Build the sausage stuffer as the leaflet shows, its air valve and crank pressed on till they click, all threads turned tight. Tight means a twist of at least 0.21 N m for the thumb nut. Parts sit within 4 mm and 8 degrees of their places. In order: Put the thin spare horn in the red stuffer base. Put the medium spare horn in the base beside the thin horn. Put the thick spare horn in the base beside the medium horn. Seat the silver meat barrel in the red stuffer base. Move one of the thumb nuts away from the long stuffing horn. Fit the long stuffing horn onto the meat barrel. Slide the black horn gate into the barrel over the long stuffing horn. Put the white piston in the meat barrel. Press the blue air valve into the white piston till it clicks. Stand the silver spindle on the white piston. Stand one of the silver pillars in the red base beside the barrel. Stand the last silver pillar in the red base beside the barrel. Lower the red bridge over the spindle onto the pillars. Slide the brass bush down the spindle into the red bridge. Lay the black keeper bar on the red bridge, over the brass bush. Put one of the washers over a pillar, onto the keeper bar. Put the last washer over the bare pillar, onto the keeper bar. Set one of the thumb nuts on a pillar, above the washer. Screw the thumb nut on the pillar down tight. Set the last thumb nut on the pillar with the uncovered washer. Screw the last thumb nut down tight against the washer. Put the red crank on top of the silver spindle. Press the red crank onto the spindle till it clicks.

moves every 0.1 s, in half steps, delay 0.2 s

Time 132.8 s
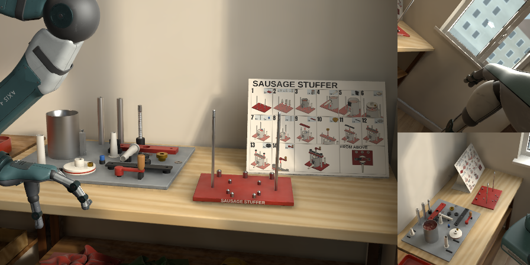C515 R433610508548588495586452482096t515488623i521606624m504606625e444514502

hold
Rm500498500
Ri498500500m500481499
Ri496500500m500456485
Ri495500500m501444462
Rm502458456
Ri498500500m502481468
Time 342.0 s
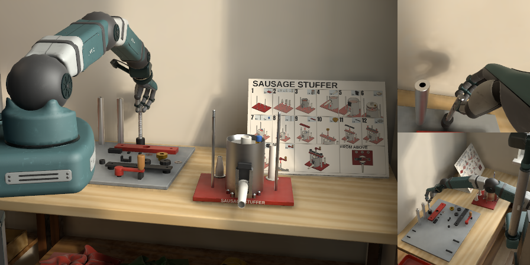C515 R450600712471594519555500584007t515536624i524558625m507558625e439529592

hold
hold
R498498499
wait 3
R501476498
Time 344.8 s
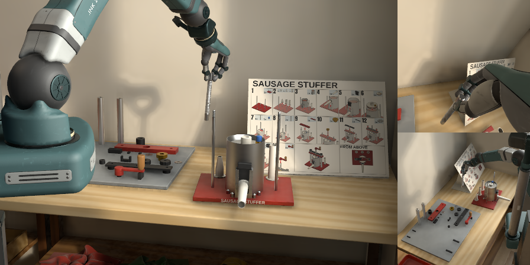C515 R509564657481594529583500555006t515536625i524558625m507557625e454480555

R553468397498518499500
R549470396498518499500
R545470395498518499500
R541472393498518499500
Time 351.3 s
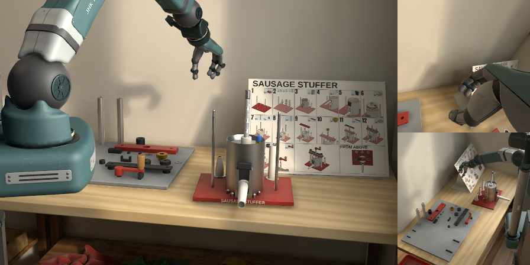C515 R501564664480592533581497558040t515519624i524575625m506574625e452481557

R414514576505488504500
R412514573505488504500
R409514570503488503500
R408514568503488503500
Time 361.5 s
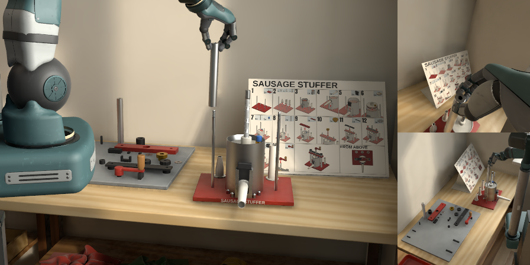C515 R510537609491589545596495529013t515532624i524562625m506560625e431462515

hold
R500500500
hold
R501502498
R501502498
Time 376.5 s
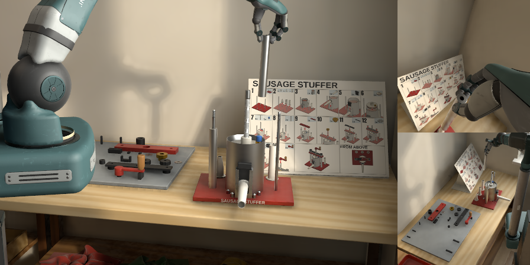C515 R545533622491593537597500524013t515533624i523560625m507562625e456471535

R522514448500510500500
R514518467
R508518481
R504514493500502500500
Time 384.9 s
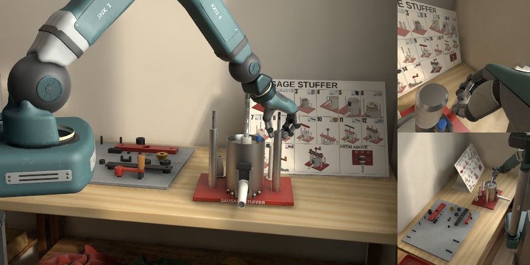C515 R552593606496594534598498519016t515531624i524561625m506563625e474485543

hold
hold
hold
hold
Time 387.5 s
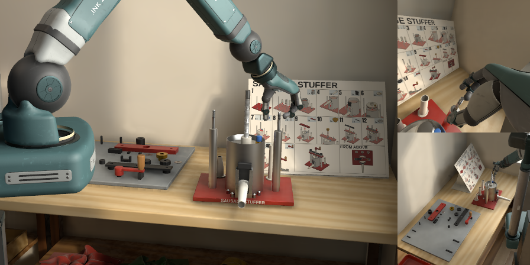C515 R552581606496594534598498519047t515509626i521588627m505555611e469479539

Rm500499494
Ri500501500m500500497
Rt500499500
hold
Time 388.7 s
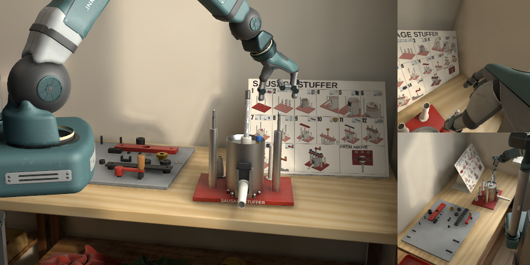C515 R550566609495595531597497525048t515504625i515592625m506543575e464475537

R446470599495474496500t500504500i500496500m500500499
R440486601495474496500t501512499i501488500m500500497
R436494599497474497500t500504500i500495500m500500499
R432498598496476499500t500497500i500501500m500500501
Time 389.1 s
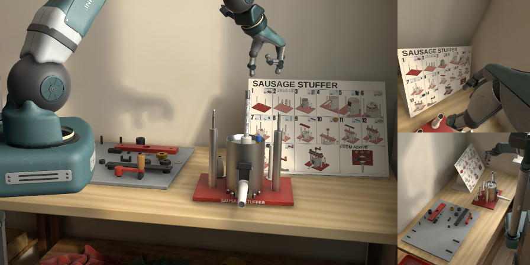C515 R542555625492596525591497541038t515510625i515585625m506543575e461475541

R428500597497474497500i499505500
R425500594497474497500m500500501
R422500591497476497500
R418498588497476497500
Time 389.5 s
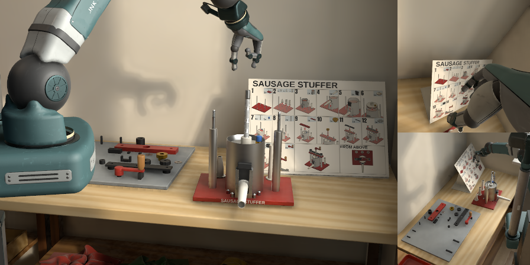C515 R529554645490597520582497557035t515512624i516581625m506543574e459479550

R415500585497476497500
R413500580497476497500
R409500577497476497500
R405500575499476497500
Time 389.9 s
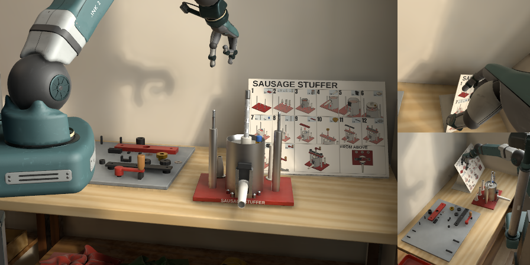C515 R514554663489598515571497570037t515511624i515583625m506543574e456484558

R404498573499476497500
R403500568499476497500
R403502564499478497500
R399506561499476497500
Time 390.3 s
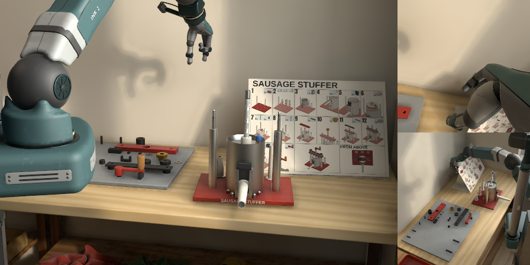C515 R496554678489599511558497581037t515511624i515583625m506543574e452489567

R398512558499476496500
R397526554497476495500
R402544547497478495500
R415566539497480495500
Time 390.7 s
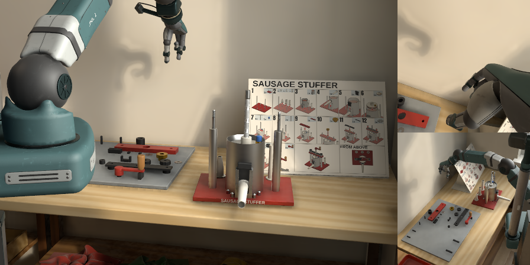C515 R476555690490599508544497590037t515511624i515583625m506543574e446495575

R432584529497482495500
R457600518497486495500
R476608509499490496500
R489614503499492496500
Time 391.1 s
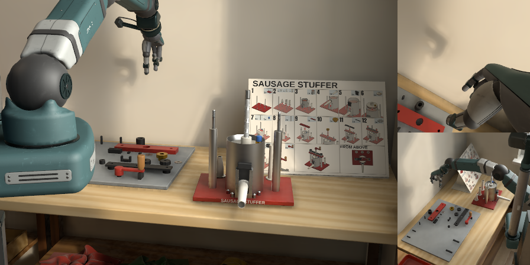C515 R459567698493600504530499595037t515511624i515583625m506543574e441504582

R496614501499492496500
R497614501499494496500
R500614500499494496500
R498614499499494496500
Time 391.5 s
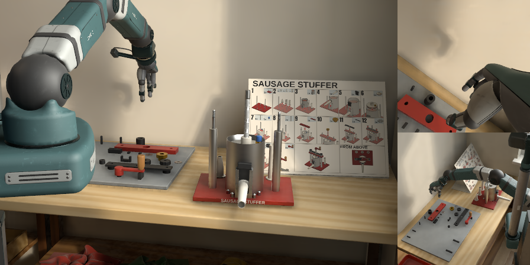C515 R456590700496600502523499597037t515511624i515583625m506543574e440513586

R500610500499494496500
R500590500499496497500
R500566500499498497500
R500534500
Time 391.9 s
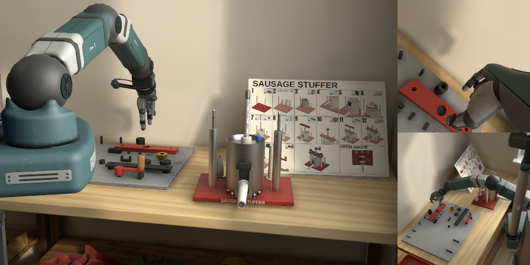C515 R456613700499600501519500598037t515511624i515583625m506543574e441526591

R499514497
hold
R500498500500500500500
hold
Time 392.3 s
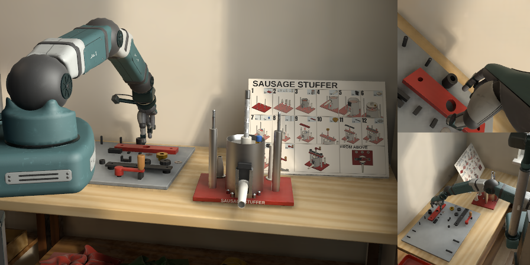C515 R456623700500600500518500598037t515511624i515583625m506543574e441532592

hold
R499520497
R497538497
R496546499
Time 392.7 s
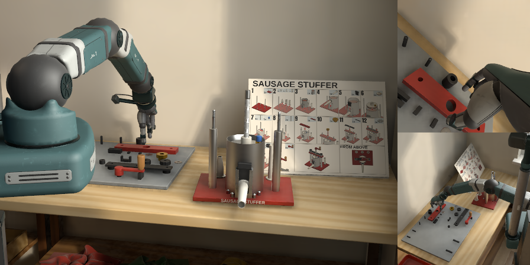C515 R456623700500600500518500598037t515511624i515583625m506543574e441532592

R498536499
R500520500
hold
hold
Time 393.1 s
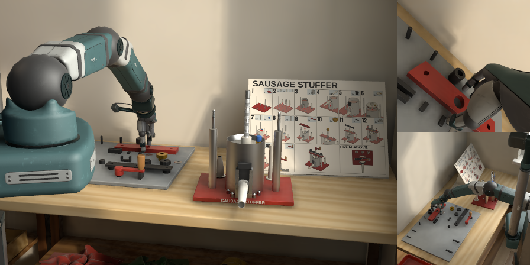C515 R456630700500600500518500598037t515511624i515583625m506543574e441538593

hold
R501504498t500506500i500495500
hold
hold
Rt501504500i500495500
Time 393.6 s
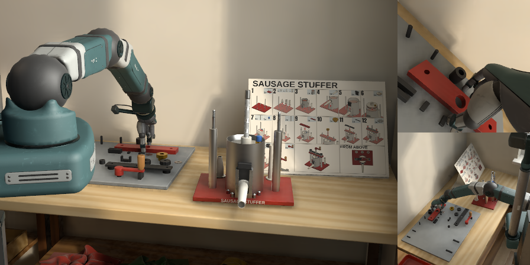C515 R456631700500600500517500598037t515510624i515582625m506543574e441538593

Rt500504500
Ri501500500
Rt500504500i500501500
Rt501505499i501494499
Rt502516497i502481497m500500497
Rt502527493i503471493
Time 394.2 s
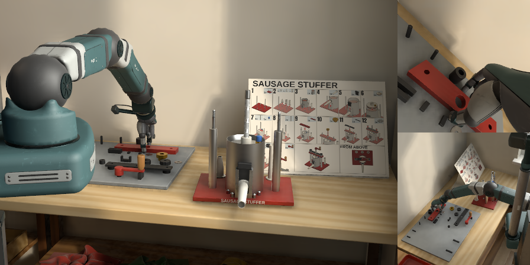C515 R456631700500600500518500598030t515517624i515580625m506543574e441538593

Rt503530492i503474493m500500497
Rt503532491i503473492m500500497
Rm500500497
Rt503532490m500500497
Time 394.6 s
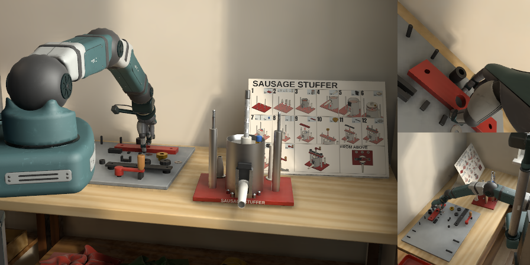C515 R456631700500600500518500598022t515520624i516571624m506544572e441538593

Ri504473491m500500497
R500490500t505542483i506463484m500500497
R500468500t505544481i506461482m500500497
R483442501501496498500t505546480i506458480m500500497
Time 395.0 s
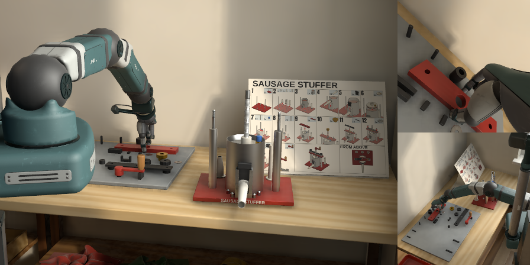C515 R456631700500600500518500598021t515521624i516571625m506544568e441538593

R453422496501492498500
R422432488501488498500m500501498
R402458486500484500500
R389484480498482499500
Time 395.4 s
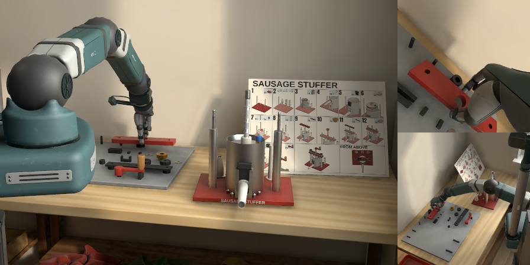C515 R452622699500600500515500599021t515522624i515571625m506544564e439530592

R385494479498482499500
R383498472500482500500
R384498468500482500500
R385500465500480500500
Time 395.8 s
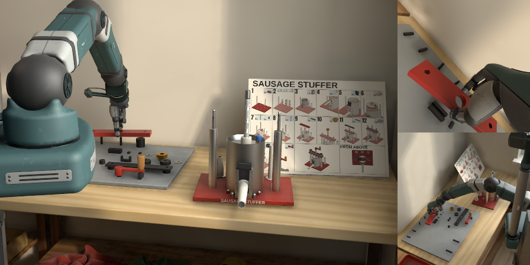C515 R431617696501600500503500600021t515522624i515571625m506545563e430520590

R388506463501480498500
R400528465500482500500
R420558469498486499500
R446568479499488497500
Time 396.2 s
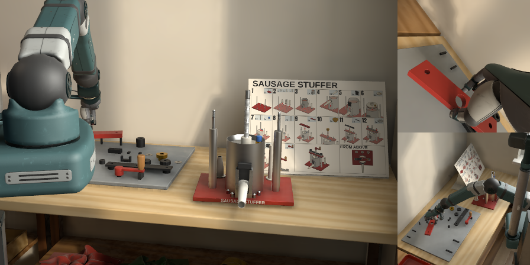C515 R408617690502600501489500599021t515522624i515571625m506545563e420515588

R474554490502488494500
R491530495502486492500
R497512497504484489500
R497500497504480487500
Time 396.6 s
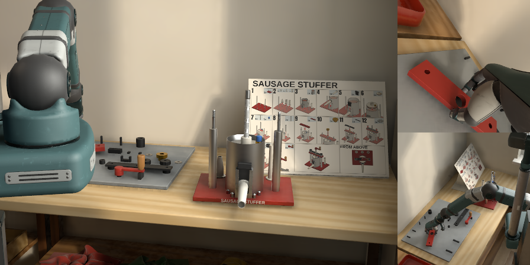C515 R396629686504600500480500598021t515522624i515571625m506545563e414521590

R497500497505478485500
R497500497507478485500
R497500497507480485500
R499502497506480487500
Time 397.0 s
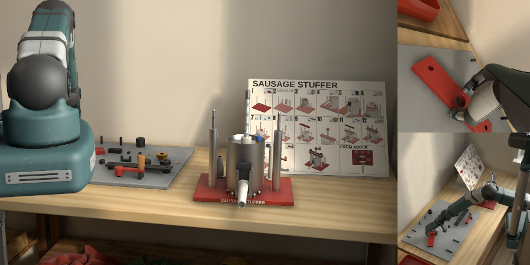C515 R396631685513599504467500594021t516522624i515572625m506545563e413521590

R499502497507480485500
R499502497509480486500
R499502497509480486500
R499504496509480486500
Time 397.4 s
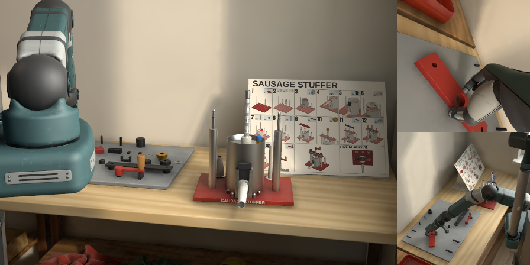C515 R396630685521597511454500589021t518522624i515572625m506545563e412521590

R499504496511480485500t501545480
R499504496511480485500
R501504498513480485500
R501504498513482485500
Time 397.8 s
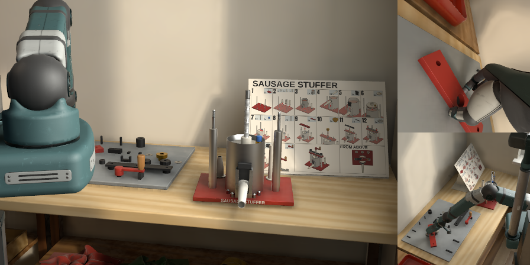C515 R396630685529594520443500582021t518522624i515572625m506545563e412520589

R501504498513482485500
R499504496515482486500
R499506496515484486500t500544480i507457480
R499504496517484486500
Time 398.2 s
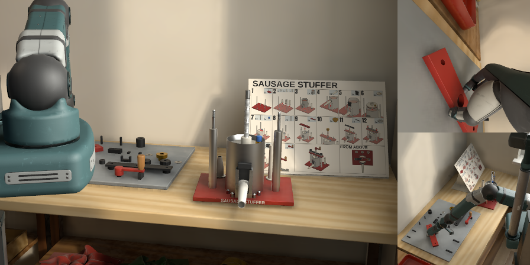C515 R396630685535588531432500574021t518522624i515572625m506545563e411519589

R499504497517484486500
R499504497516486488500
R499502497514488488500
R499502497511490491500
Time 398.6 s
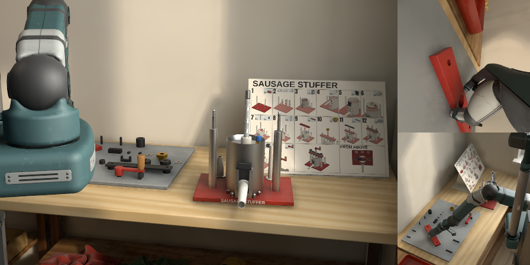C515 R396631685539581545424500565021t515522624i515572625m506545563e411519589

hold
hold
hold
R498502499497500501500
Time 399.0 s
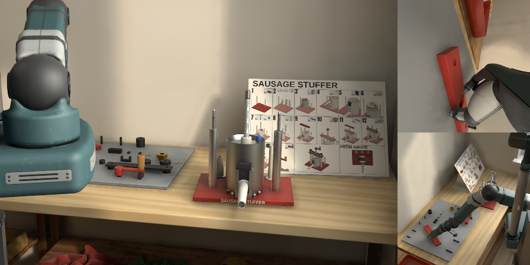C515 R396631685540575553421500561021t515523624i515572625m506545563e410519589

R498504499497502501500
R498504499497502501500
hold
hold
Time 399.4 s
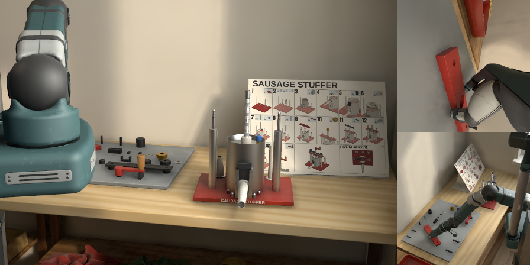C515 R396631685540576552421500561021t515523624i515572625m506545563e410519589

R498506499t502534488i506465487
R500506500t500512498i502487498
R500504500t501499500i501501500
Rt501497500i501503500
Rt501496500i501505500
Rt501487500i500513500m500499505
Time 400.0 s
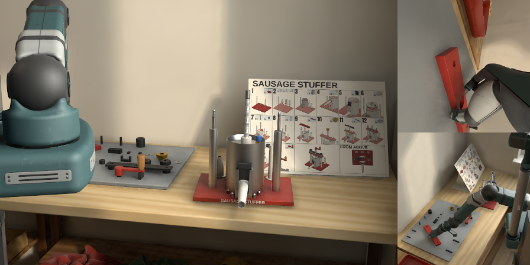C515 R396631685540576551421500562023t514520624i514574625m506545563e410520589

Rt502486500i501515500m500500506
Rt502487500i501515500m500500506
Rt502492500i501510500m500500506
Rt502495500i501506500m500499505
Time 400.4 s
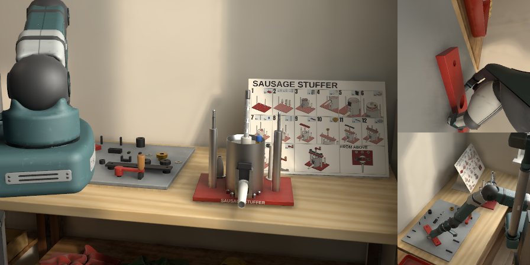C515 R396631685540576551421500561039t514510624i515585625m506544568e410520589

Rt502506500i501496500
Rt502518499i501483500m500500499
Rt503528497i502473498m500500497
Rt503529496i502472497
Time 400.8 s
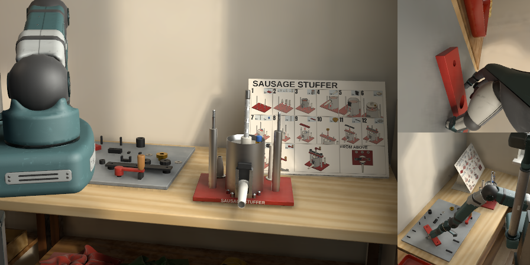C515 R396631685540576551421500561046t514506624i515591625m506543573e410520589

Ri502479496m500500497
Rt501513498i501488498m500500497
Rt501504500i501496500m500500497
Rt500497501i500503501m500500497
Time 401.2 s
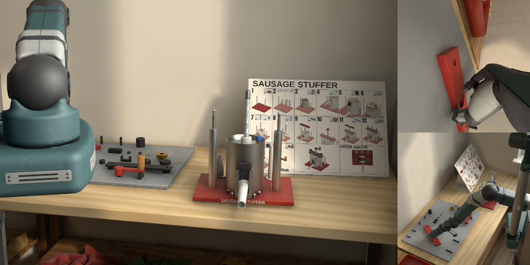C515 R396631685540576551421500561021t514523624i515574625m506543570e410520589

Rt501497500m500501499
Rt501498500i500502500m500500502
R497506503m500500504
R496506505m500500504
R496506505t501502500i500501500m500500503
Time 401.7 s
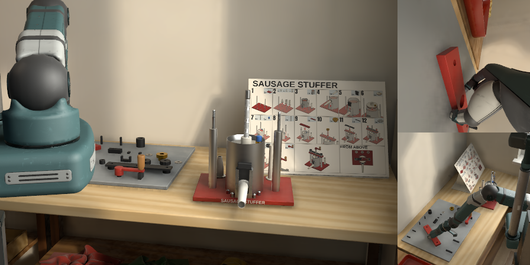C515 R396631685540576552421500561024t514520624i515576625m506544568e410519589

Rm500500502
R499506504500500500500
Rt501509499i501494499
Rt502520496i502484497m500500498
Rt503531492i503473493m500500497
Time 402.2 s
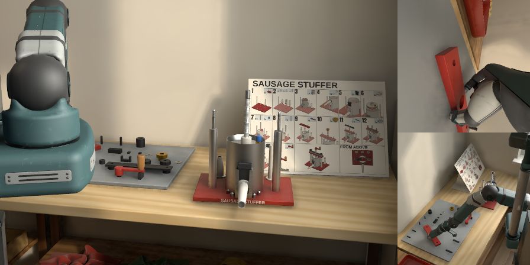C515 R396631685540576551421500561025t514519624i515575625m506544572e410520589

Rt504532490i504472492m500500497
Rt504532490i504472491m500500497
Ri505471491m500500497
R498506499m500500497
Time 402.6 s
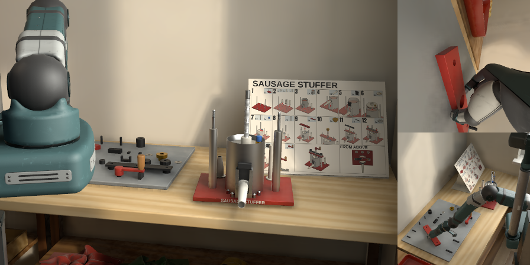C515 R396631685540576552421500561021t514522624i515573625m506544569e410520589

Rm500500497
hold
R498494499m500501498
R501470498
R515442498498502499500
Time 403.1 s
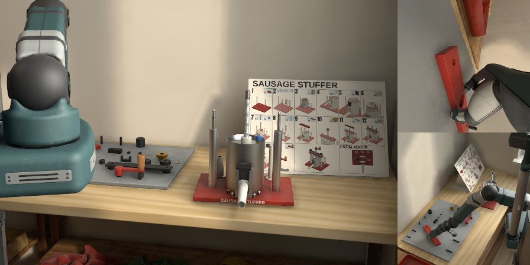C515 R396631686540576552421499561021t514522624i516573625m506544565e410520589

R544420499500506500500
R575424496500512500500
R596438494500516500500
R606450489500516500500
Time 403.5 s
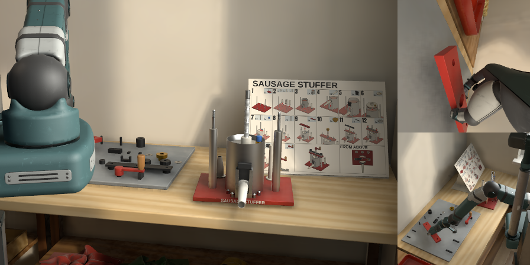C515 R399622685541576550422500563021t514523624i517573625m506545564e412512586

R609454486500518500500
R610454482498518499500
R611454480498518499500
R608452477499518497500
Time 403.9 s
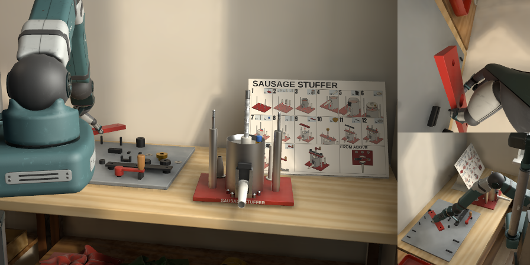C515 R419611683546576546430500571021t514523624i517573625m506545564e421502582

R607454472501518498500t505531490m500500499
R608452469501518498500
R607452464500518500500
R604452463498518499500
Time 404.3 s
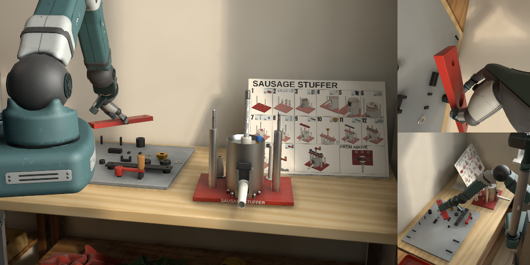C515 R441602678552576539439501579021t515523624i517573625m506545564e430494577

R603452459498518499500
R602452454500518500500
R599450451500518500500
R598452449498518499500
